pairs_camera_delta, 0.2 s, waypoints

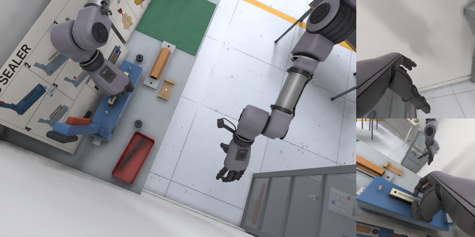R -192 -96 727, -17 27 95, 85 53 0, 3, tips 15 32 109, 22 57 111, 5 44 63, -12 43 56, -28 40 51. L 157 154 807, -18 27 95, 10 -95 29, 96, tips 15 12 123, 26 -105 124, 5 -106 125, -16 -106 122, -40 -102 103. Base. Camera 774, 18 -27 -95

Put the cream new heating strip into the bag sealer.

R: position x=+0 y=+1 z=+1 rotation rx=+3.4 ry=+1.4 rz=+0.2 grip=-3 thumb thumb_x=+1 thumb_y=+8 thumb_z=-3 index index_x=+0 index_y=-7 index_z=-4 middle middle_x=+0 middle_y=+0 middle_z=+0 ring ring_x=+0 ring_y=+0 ring_z=+0 little little_x=+0 little_y=+0 little_z=+0 | L: position x=+0 y=+0 z=+0 | base forward=+0 left=+0 turn_left=+0.0
